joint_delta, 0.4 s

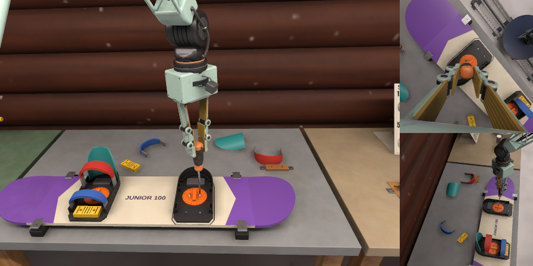R joints 27 27 112 -4 43 116, 621 -316 248, -5 -3 -100, -65 76 1, 32. Torso joints 145. Camera -93 -367 717, 86 5 -51, 4 -100 -3

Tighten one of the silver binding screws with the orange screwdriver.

R498490520489468123485
